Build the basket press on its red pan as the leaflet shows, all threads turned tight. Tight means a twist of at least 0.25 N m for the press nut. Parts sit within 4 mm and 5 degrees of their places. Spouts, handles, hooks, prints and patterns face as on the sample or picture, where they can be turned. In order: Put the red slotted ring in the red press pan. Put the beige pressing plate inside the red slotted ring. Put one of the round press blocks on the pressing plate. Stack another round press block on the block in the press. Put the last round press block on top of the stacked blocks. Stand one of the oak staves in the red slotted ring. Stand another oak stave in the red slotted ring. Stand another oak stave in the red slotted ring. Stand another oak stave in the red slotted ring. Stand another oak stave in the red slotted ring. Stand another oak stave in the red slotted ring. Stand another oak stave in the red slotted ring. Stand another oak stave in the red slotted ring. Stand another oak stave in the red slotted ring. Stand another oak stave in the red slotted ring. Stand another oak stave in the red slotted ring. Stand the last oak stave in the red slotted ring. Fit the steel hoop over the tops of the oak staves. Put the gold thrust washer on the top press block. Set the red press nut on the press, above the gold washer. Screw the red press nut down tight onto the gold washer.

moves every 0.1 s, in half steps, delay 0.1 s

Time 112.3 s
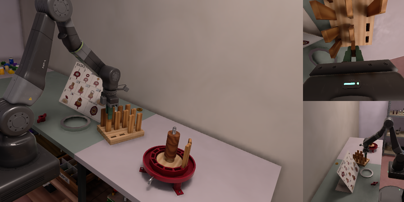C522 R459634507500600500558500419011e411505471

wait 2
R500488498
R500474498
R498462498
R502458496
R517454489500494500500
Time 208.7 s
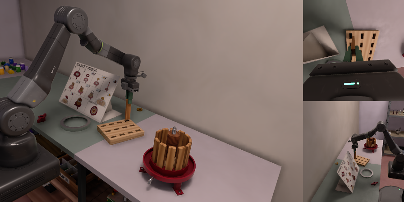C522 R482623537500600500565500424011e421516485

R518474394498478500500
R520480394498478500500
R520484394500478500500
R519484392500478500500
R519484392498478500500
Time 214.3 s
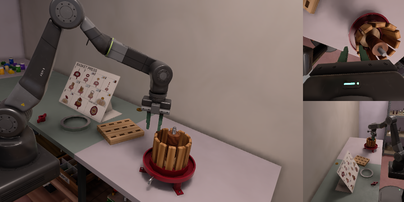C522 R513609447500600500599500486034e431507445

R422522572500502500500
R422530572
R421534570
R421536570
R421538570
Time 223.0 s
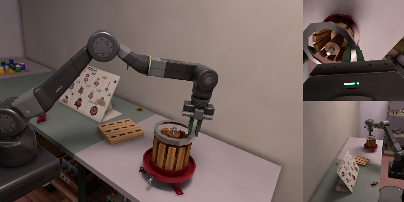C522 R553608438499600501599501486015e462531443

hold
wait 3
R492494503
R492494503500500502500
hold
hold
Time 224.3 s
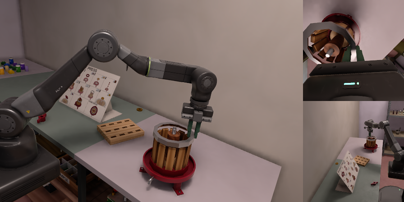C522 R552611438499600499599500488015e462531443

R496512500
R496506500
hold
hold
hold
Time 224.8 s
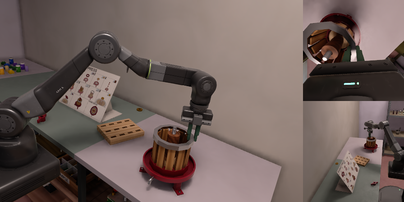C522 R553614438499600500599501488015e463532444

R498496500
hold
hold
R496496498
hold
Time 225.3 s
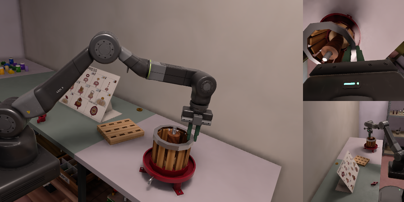C522 R553614439499600499599501488015e463532444

R496498498500500500519
hold
hold
hold
hold
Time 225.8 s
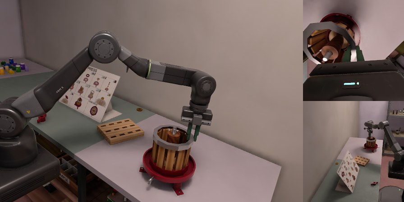C522 R552614439499600499599501487015e463532444

hold
R498494502
R497488508
R497478518
R497464534
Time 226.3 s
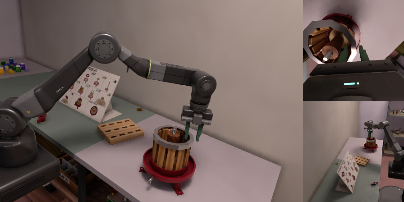C522 R552613439499600499599501488034e463532444

R494458545500500498540
R486460545500500498540
R471472534502500500540
R451486518502500500540
R438496505500500500540
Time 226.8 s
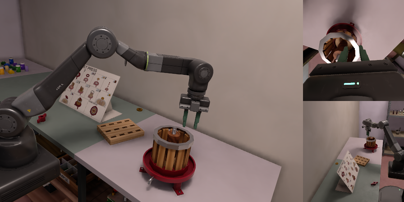C522 R551605448500600499599500488034e459528448

R434504501500500500540
R446516498500500500536
R464530499
R480536500
R490530501
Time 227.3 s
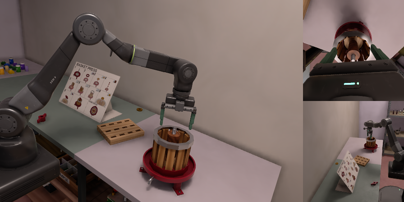C522 R536607450500600500599500488110e448519448

R496522500
R498518500
R498516498
R498518500
R498520502
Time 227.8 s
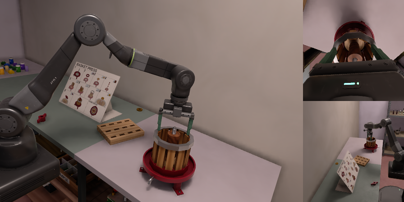C522 R535613450500600500599500488110e450520448

hold
hold
R496506504500502500500
R497496510500504500500
R495488533498510500500
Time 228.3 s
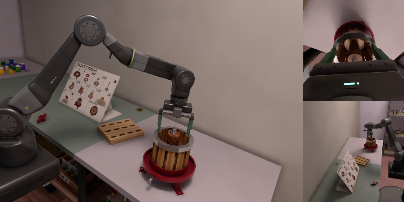C522 R535613450500600500599500488110e450520448

R492484555496516500460
R491492565492524501460
R491504565490532503460
R491510565490536503500
R491512565490538503500
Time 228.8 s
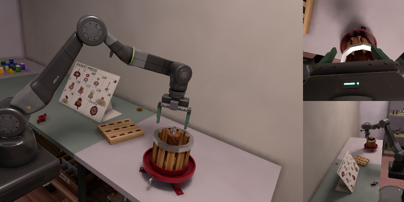C522 R534612463498600495595500470110e449521455

R491514563490538505469
R489516563492538505500
R489516563492538505500
R487516563493536507500
R487516563493536509500
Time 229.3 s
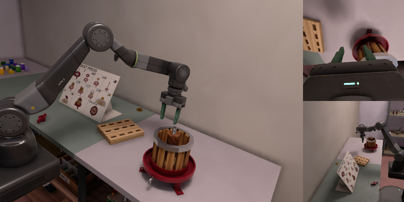C522 R532616480491599488579500439060e452528466

R485516563493538509500
R485516563494538506500
R483516564495536508500
R483516564495536508500
R483516564495538508500
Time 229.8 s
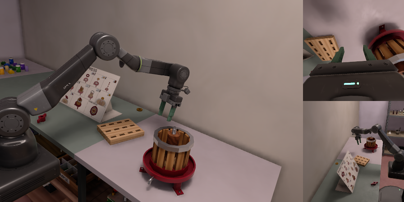C522 R529621497479597487554500416060e457538476

R481516564497538510500
R479516566497538510500
R481516566499538510500
R479516566499536510500
R479516564499536510500
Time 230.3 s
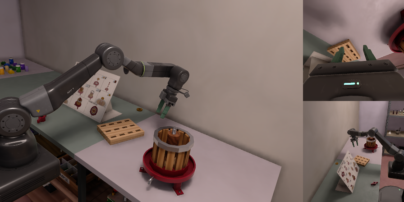C522 R525625513468594491526499403060e461549484

R479516566499538510500
R479516566501538510500
R477516566503538510500
R477516566503538510500
R477514566503538512500
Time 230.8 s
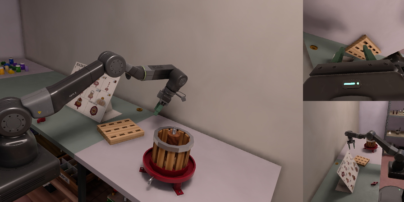C522 R520631532457590505488500401060e462558490

R477516568505536512500
R477514568505536510500
R475514566505538508500
R475514566505538508500
R477514564507538509500
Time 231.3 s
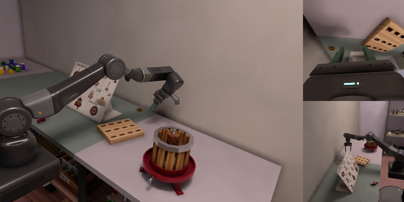C522 R514635550454586523455500411060e461561494

R477514566509538509500
R477514566509538507500
R477514566506536506500
R477514564508536505500
R475514564509538507500
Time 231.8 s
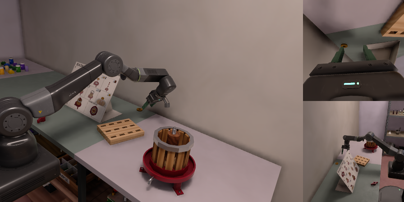C522 R509639568459580543428500431060e458559497

R477514564510538505500
R477514564510538505500
R477516562510536503500
R477518560508534503500
R477520560506528502500
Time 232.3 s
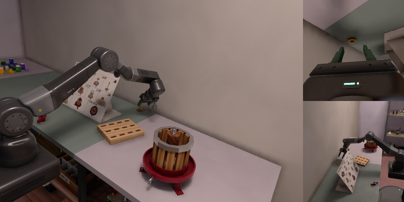C522 R503643584471574560410500457060e452555501

R478522554506520502500
R483522537
R489518519
hold
R498500500
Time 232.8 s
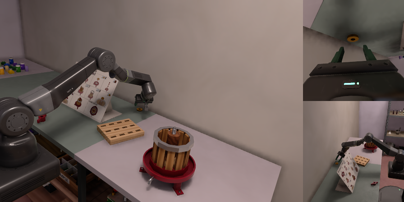C522 R498649597481571568404500474060e448558506

hold
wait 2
R500498498500502500500
R502498496
hold
R500498498
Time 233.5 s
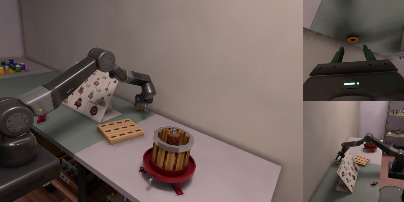C522 R498650597482571568403500474060e448558506

hold
hold
R496510504
R493522511
R493530515
R495530514
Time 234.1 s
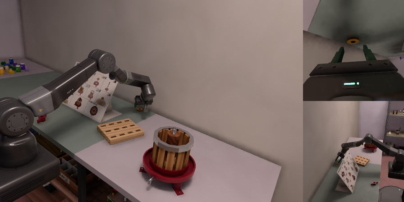C522 R498653599482571568403500474060e448560507

R495526510
R494520506
R496510502
R498502500
hold
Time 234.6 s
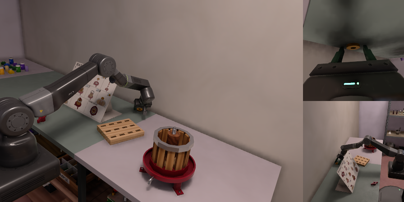C522 R497659601482571568403500474060e448565510

R498498500500500500460
R498498500500500500460
R498498498500500500460
R500498498
R500498498500500500460
R500498498500500500490
R498498498500500498490
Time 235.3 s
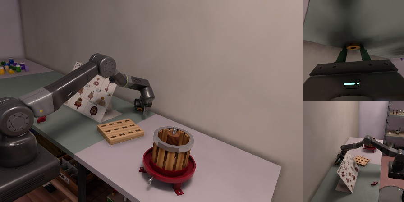C522 R497659601482571568403500474041e448565510

R498498498500500498490
hold
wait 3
R500484500
R500468496
R503440484502498500500
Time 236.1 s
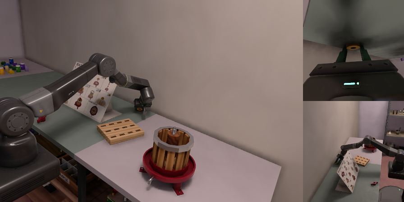C522 R497658601482571568403500474041e448564509

R505422465
R511416441500498500500
R518424420
R521434406500498500500
R522446400500496500500
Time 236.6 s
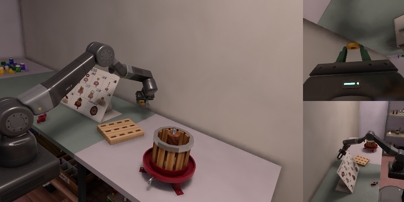C522 R499642592482571568404501473041e447549500

R522454396
R524460394500496502500
R523464392
R523468392498496500500
R521468392
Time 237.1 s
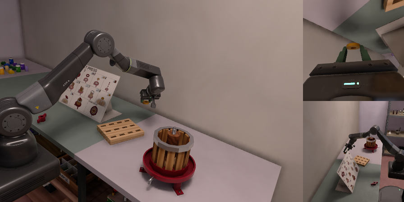C522 R506628562479570568404500471041e449535484

R521468392500496500500
R523468392
R523468392500498500500
R521466392498498500500
R521466392498496500500
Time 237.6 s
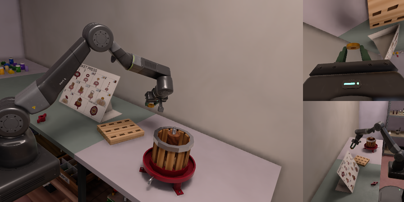C522 R513620534478570568405500469041e451527468

R521468392500496500500
R522470394
R522468394500498500500
R521466392500496500500
R523468392
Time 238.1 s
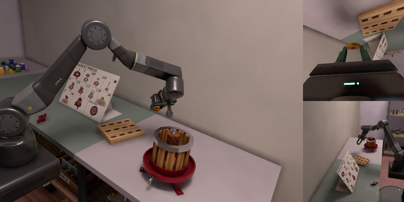C522 R519612505476570567406500466041e452523454

R523468392500498500500
R522468394500496500500
R522468394
R521468392
R521468392500498500500
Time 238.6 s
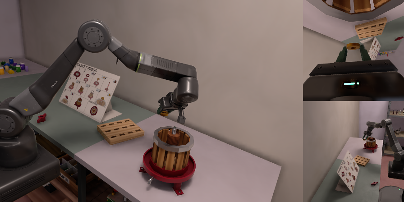C522 R526604476474570566407500464041e455524441

R522468394498496500500
R520472400
R517480414
R513488431
R506496453
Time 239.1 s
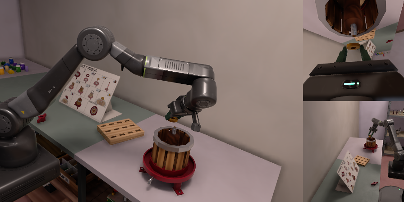C522 R532597449473571565407500462041e459528429

R504504474
R501504490
hold
R496498500
hold
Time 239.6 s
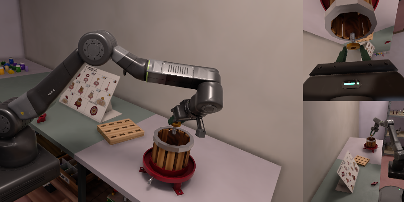C522 R534597442473571565408500462041e461530425

hold
R498504502
R498510502502498498500
R496516502
R496518500500500500500
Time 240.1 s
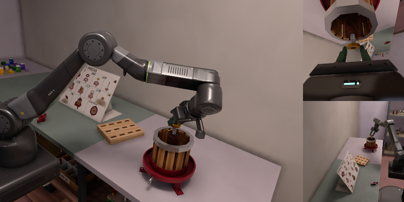C522 R534599443473571565408501461041e462530425

R496520500
R498524500
R498524500
R498522500
R498516500
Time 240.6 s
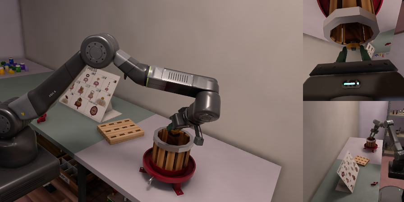C522 R534605443473571565408500461041e463532425

R498512500
hold
hold
R496500500500500500519
hold
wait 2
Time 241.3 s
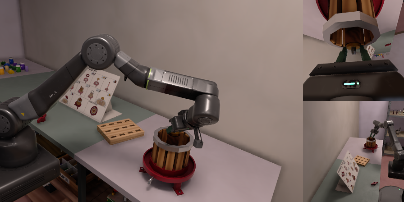C522 R534607443473571565408500461041e464533425

hold
hold
R498496500
R498486498
R496476498498498498500
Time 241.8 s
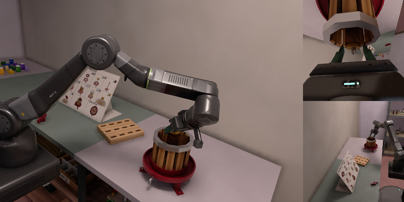C522 R534607443473571565408500461060e464533425

R496470494489492493500
R493470493479486490500
R487474485473480488500
R480480478473478486474
R476486472472478482500
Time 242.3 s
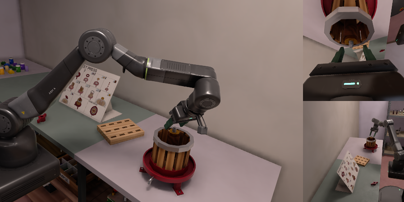C522 R532601440472582550413500451060e460529429

R474494470472478482500
R473496468472478482500
R473498468472478480500
R473502468474478478500
R476506472476478478500
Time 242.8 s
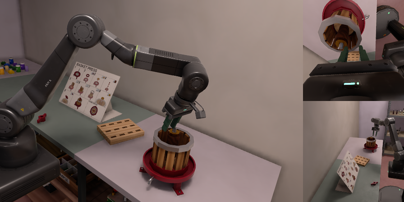C522 R526600432480595524424500434034e450519433

R484516477476480478500
R491524483478480478500
R495526488482482481500
R498522494487486485500
R500520496491492489500
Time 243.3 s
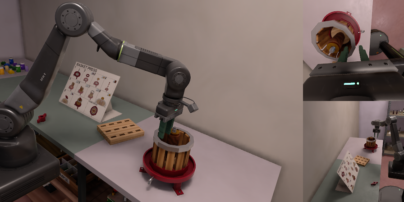C522 R523605427496600503437500422034e441512436

R498516498
R498508500
hold
hold
hold
hold
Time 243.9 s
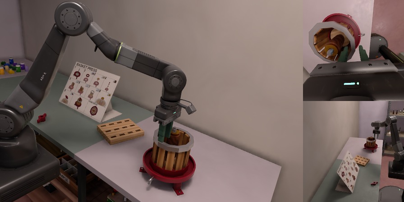C522 R524608427499600501439500421034e440511437

hold
R496498500
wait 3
R498508500498500498500
R498520498
R498526498
R498526498
R498524498
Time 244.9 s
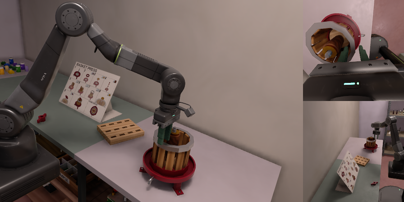C522 R523612426500600500439500421034e441512437

R498518500
R498508500
hold
hold
R498498500500500500466
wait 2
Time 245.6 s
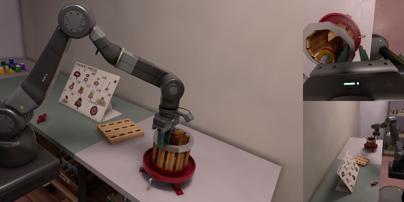C522 R524616426500600500439500421034e442513437

hold
hold
hold
hold
hold
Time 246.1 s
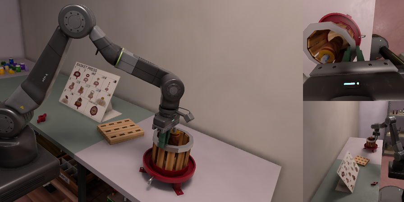C522 R524616426500600500439500421015e442513437

hold
hold
R498498500500500500519
hold
hold
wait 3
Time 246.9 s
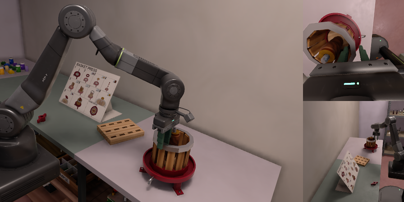C522 R524616426500600500439500420034e442513437

R496492500
R496480500
R490470501
R478464506500498498500
R455468512500492498500
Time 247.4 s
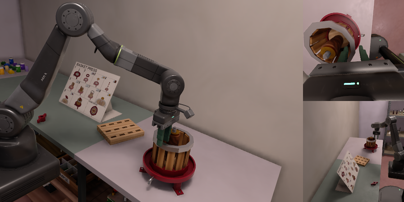C522 R522612427500600500439500420034e441512437

R425482520500484500500
R404500526500476500522
R394510531500468500500
R395516538500464500500
R399520546500462502500
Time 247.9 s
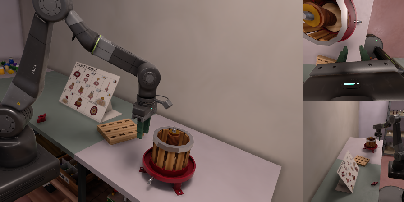C522 R501610433501600500457500410049e424503439

R404522552500462502500
R406522556500462500500
R404520558500462500500
R406520560500462502500
R409522561500464502500
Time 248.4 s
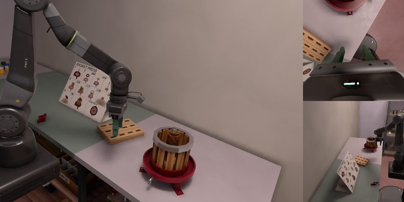C522 R476616447501600499491499400056e406498441

R409522561502464500500
R409520561502462500500
R411520563500462502500
R411522565500462502500
R411522565502464500500
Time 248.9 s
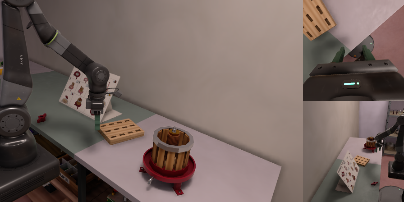C522 R452622464501600499525499403056e394495441

R411520565502464500500
R413522565500462502500
R413522565500462502500
R413522567502462502500
R411522567502462502500
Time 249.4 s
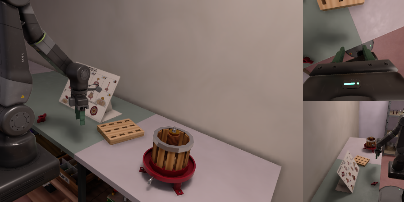C522 R428628481501600499557499418056e388495443

R411522567502464502500
R413522567500464502500
R413520569500462502500
R413522569502462502500
R411522569502464502500
